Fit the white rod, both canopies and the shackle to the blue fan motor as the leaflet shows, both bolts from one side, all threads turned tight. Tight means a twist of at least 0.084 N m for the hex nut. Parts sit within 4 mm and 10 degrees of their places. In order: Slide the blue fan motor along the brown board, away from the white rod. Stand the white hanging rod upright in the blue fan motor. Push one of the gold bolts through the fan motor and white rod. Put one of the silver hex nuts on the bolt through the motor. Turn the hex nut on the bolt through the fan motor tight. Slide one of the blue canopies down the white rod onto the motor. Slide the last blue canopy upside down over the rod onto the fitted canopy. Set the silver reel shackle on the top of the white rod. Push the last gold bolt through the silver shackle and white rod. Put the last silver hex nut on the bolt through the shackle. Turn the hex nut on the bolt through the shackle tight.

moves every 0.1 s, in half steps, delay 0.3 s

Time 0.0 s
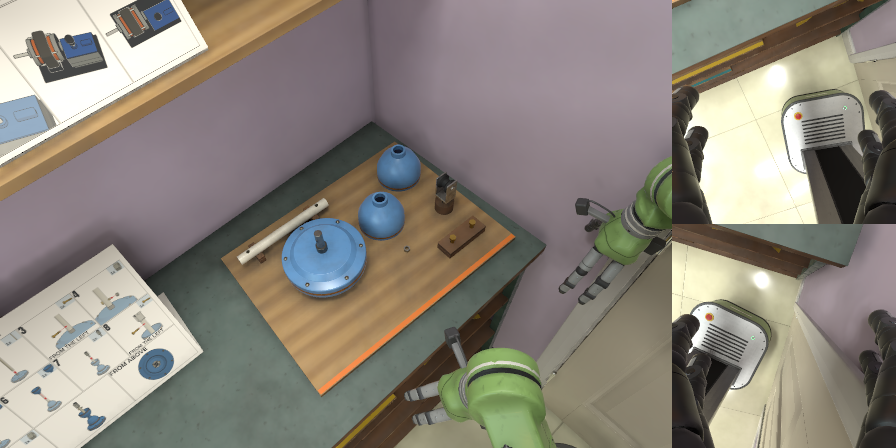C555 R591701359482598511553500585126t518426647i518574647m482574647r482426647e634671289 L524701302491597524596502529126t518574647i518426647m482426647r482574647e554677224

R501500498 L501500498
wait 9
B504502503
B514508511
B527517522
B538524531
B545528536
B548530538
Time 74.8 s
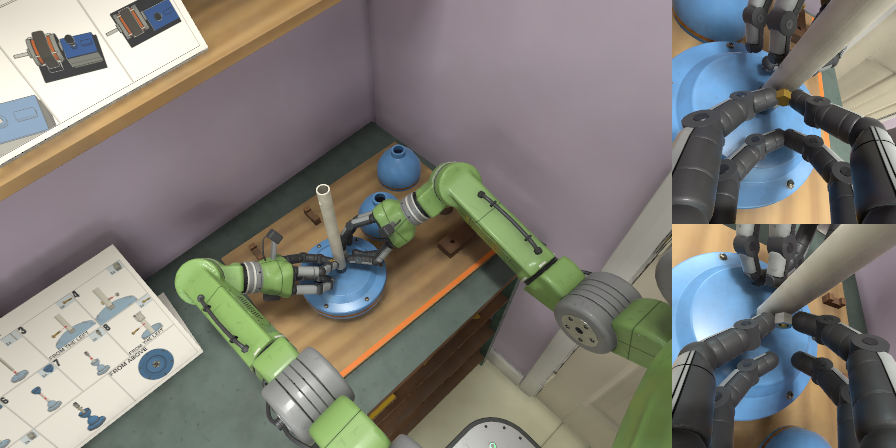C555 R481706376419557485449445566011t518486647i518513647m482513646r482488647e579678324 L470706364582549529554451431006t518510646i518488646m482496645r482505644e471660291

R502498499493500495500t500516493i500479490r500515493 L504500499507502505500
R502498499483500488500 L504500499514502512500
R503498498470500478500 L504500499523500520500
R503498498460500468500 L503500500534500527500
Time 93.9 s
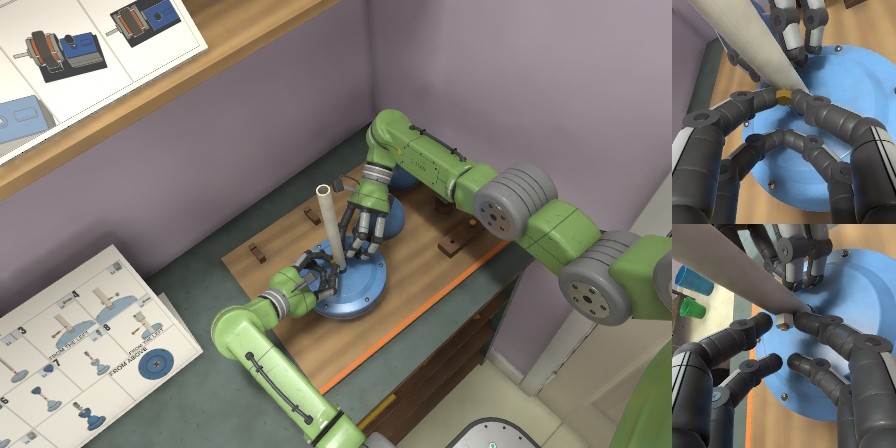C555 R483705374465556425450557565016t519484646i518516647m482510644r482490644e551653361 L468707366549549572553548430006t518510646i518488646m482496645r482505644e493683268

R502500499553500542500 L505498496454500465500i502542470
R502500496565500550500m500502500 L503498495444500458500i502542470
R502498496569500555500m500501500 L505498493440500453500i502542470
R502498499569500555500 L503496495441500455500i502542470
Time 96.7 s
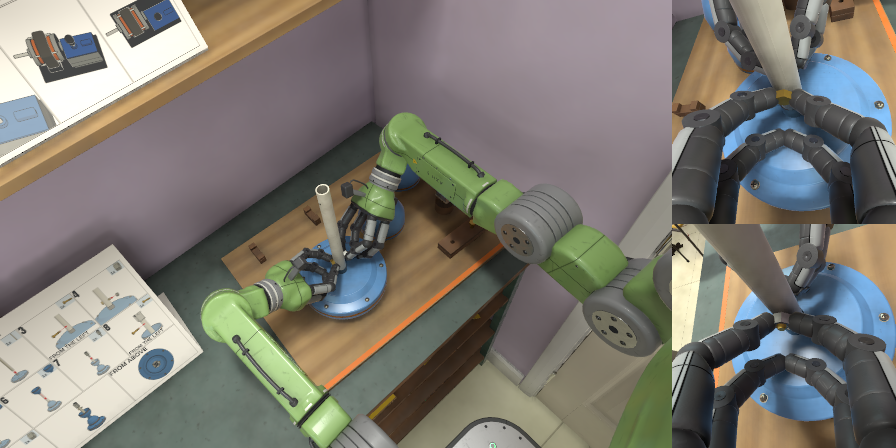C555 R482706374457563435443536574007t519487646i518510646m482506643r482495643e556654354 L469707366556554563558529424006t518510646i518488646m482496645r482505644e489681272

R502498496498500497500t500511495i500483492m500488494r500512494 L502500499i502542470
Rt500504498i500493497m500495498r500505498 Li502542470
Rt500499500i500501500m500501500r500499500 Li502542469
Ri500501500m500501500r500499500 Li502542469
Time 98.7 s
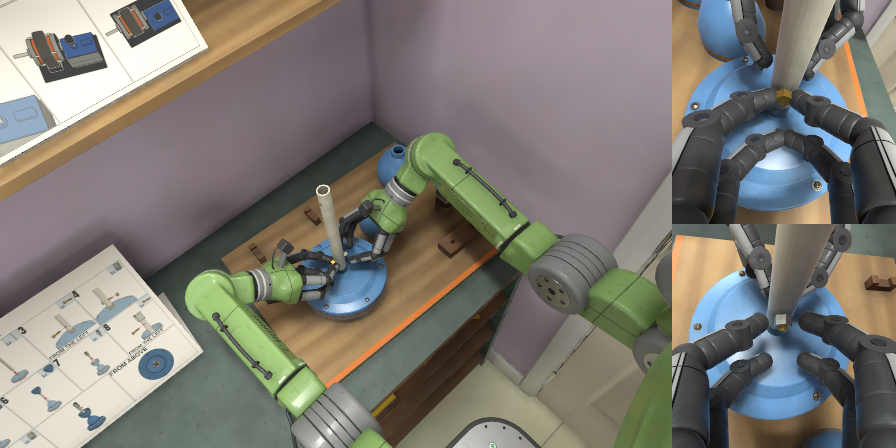C555 R482706375436568465440484578022t518481646i518519646m482518646r482482646e572670334 L470707365571555544560485421006t518510646i518488646m482496645r482505644e478669284

Ri500496501 Li502542470
R502498496501500502500t500504500m500496500r500505500 Li502542470
Rt500498500i500495500m500495500r500504500 Li502542470
R502498499t500504499i500494498m500494498r500506498 Li502542470
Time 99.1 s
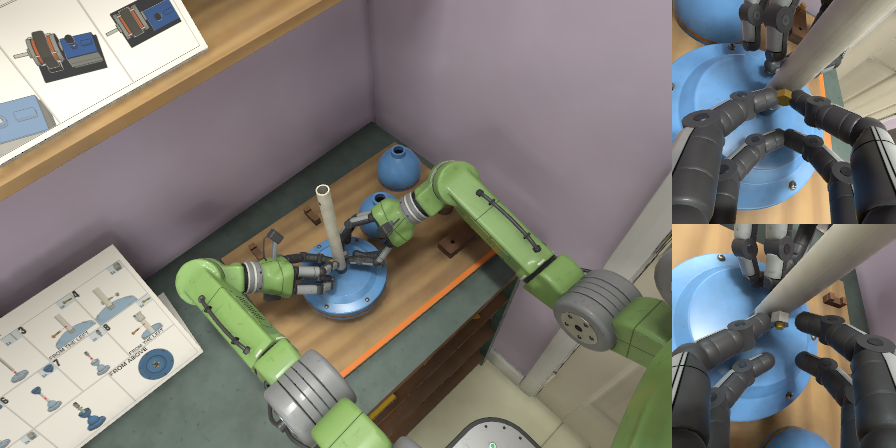C555 R481705376420558485449446567017t518483646i518516646m482516646r482484647e579677325 L470706364582549529554451431006t518510646i518488646m482496645r482505644e472661291

Rt500510496i500487494m500487494r500513494 L503500498500502500500i502542470
Rt500516493i500481489m500481490r500519489 Li502542470
Rt500515493i500480489r500516491e489556511 Li502542470
R502498499493500495500t500516493i500480490m500484492r500516492 L503500498507500505500i502542470
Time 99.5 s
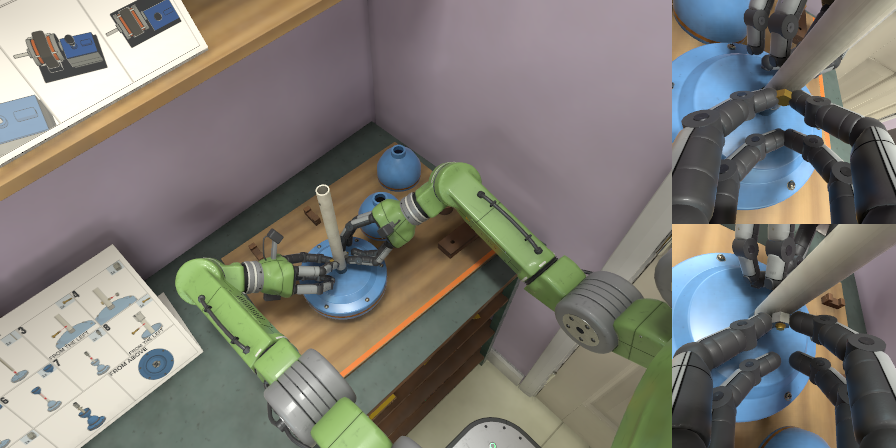C555 R481705376419557485449445566011t518484647i518511647m482510646r482490646e579677324 L470706364582549529554451431006t518510646i518488646m482496645r482505644e472661291

R503498498484500490500 L503502498513500510500i502542470
R503498498471500480500 L502502499522500518500i502542470
R502498499461500470500 L502500499533500525500i502542470
R502498499451498460500 L500500500544502534500i502542470
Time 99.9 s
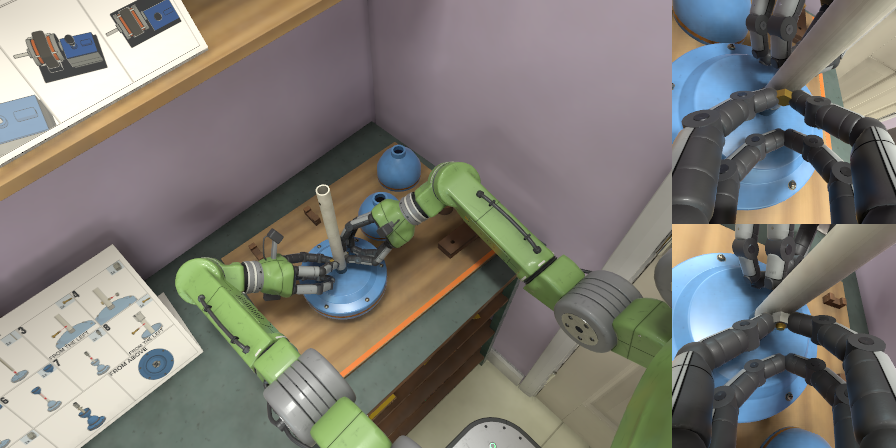C555 R481706376420558484448447568007t518486646i518510645m482506644r482495643e579677325 L470706364581550530554453430006t518511646i518488646m482496645r482505644e472661291

R503498498441498455500 L498500501551502539500i502542470e542562454
R503496498440500453500 L498498501552500540500i502542470
R503496498440500453500 L498498501551500539500i502542470
R503496498445500457500 L498496501548500536500t500474485i502540472m500535475r500466476
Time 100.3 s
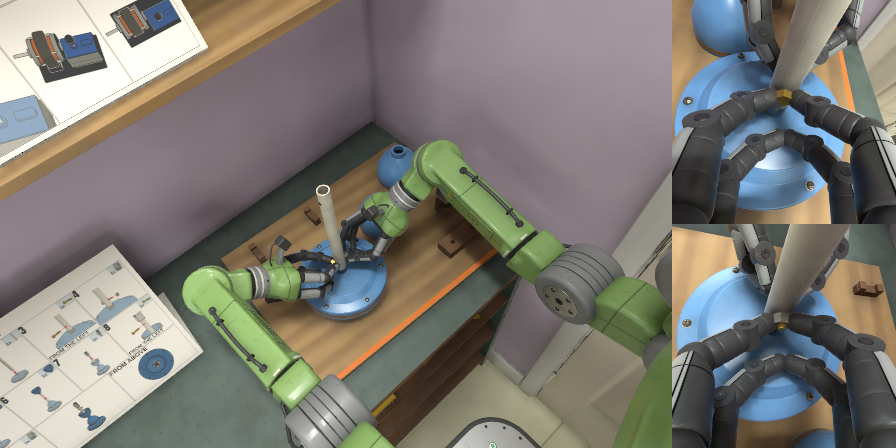C555 R481706375434567466440480578007t518487646i518510646m482506644r482495644e571669336 L470707365572555542560482422006t518510646i518488646m482496645r482505644e479670283

R502498499455500462500 L500498500542500531500i502540472m500535474r500465475
R502496496468500472500 L500498500530500522500t500472483i502542470m500536472r500464473
R502496496478500482500 L500500500518500514500i502542470
R502498496488500491500 L500500500511500507500i502542470
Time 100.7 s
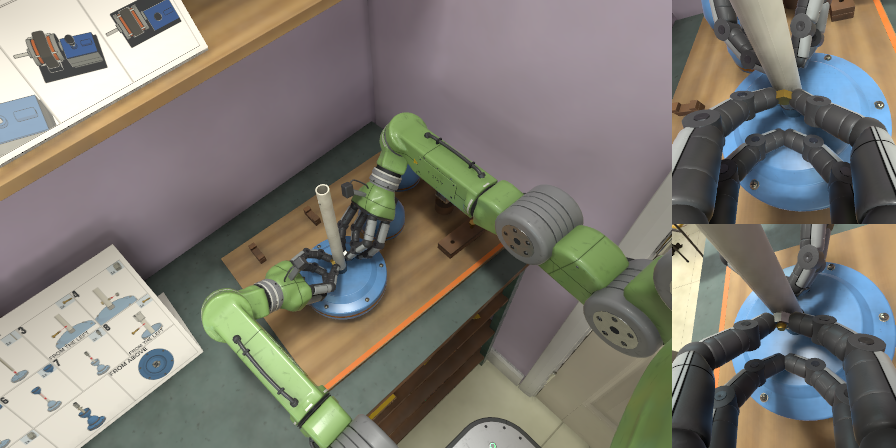C555 R482706374457563436443536574007t518487646i518510646m482506644r482495644e557655354 L469707366555554563558529424006t518511646i518488646m482496645r482505644e489682272

Li502542470
Li502542469
Li502542469
Rt500511495i500483492m500488494r500513494 Li502542469
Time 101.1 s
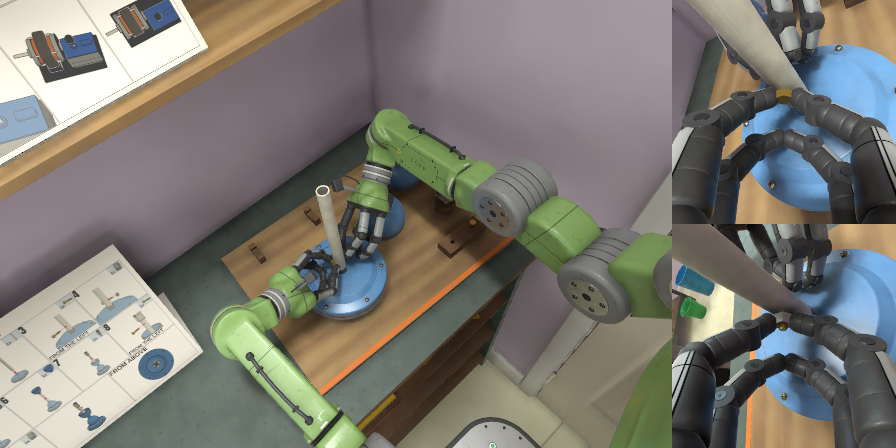C555 R483705374466555424450558565008t518488646i518512646m482506644r482495644e550651362 L468707366549550572553548430007t519511646i518488646m482496645r482505644e493686268

Rt500504499i500493498m500495498r500505498 Lt498472483i502542469
Rt500499500i500501500m500501500r500499500 Li503542469
Rt500499500i500501500m500501500 Li503542469
Rt500498500i500501500m500501500r500498500 Li503542469
Rt500498500i500501500m500502500r500498500 L502500499i503542469
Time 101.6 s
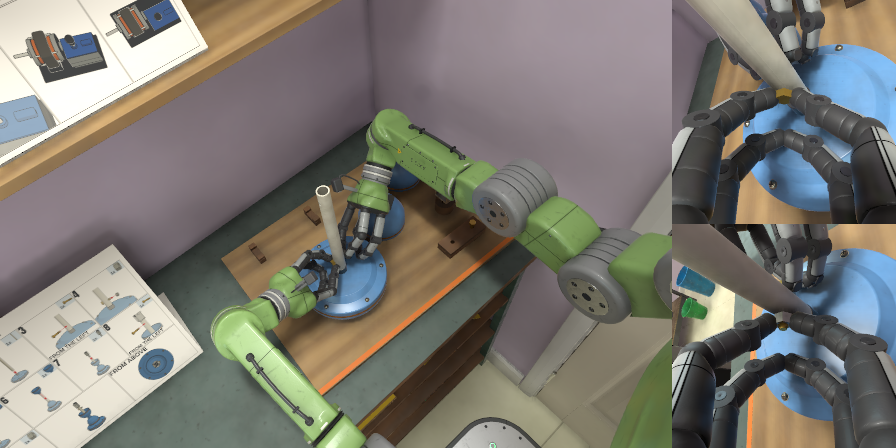C555 R483705374466556424450558565008t518488646i518512646m482506644r482495644e550652362 L468707366549549572553548430007t519511646i518488646m482496645r482505644e493686268

Rt500498500i500502500 Li503542469
R502498499t500500499 Li503542469
Rt500500499m500503501r500496501 Li503542469
Rt500499500i500501500m500505501r500494501 Li503542469
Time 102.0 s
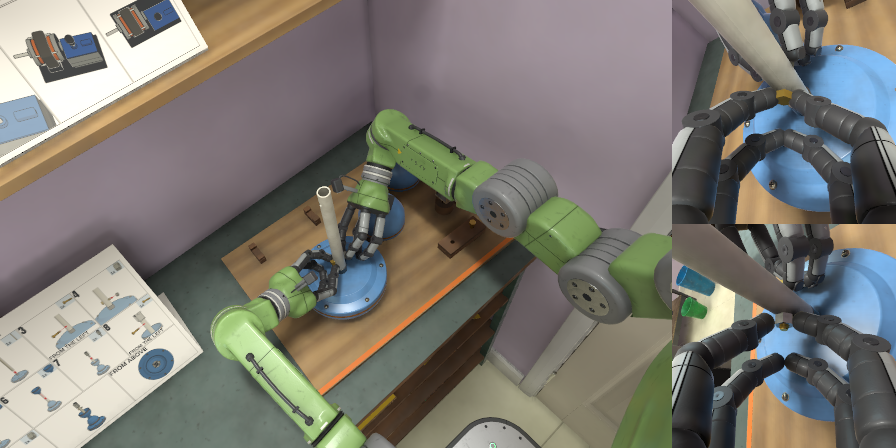C555 R483705373466556424450557565014t518485646i518515647m482508644r482492644e550652362 L468707366549549572553548430007t518511646i518488646m482496645r482505644e493686268

R502498499503500500500t500497501i500502500m500507502r500492502 L502500499499500498500i503542469
R499500498516500510500t500496501i500503500m500507501r500492501e517534476 L502500499488500491500i503542469
R500502497531500524500m500506501e536564452 L503500498475500481500i503542469
R502500496548500538500 L505500496458500469500i502542469
R500498497562500550500 L503498495445500459500t501472484i502542470
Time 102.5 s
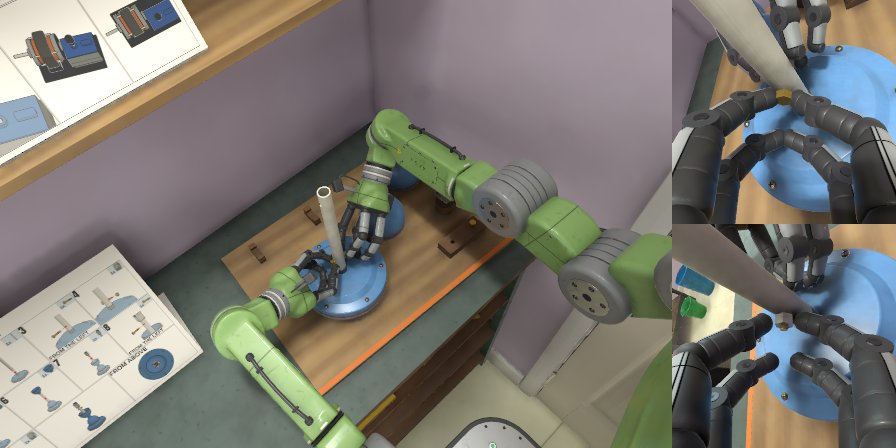C555 R483705374466556425450557565017t518484646i518517647m482513645r482486645e551652361 L468707366550549571554547430007t518511646i518488646m482496645r482505644e492685268

R500500497570500557500 L503498495438500454500i502542470
R502498499577500562500i500499500r500499501 L503498495435500450500i502542470
R500498500569500555500t500502500i500497500m500498500r500502500 L503496495441500455500i502542470
R500498500552500540500t500507498i500490497m500491497r500509497 L503496495454500468500i502542469
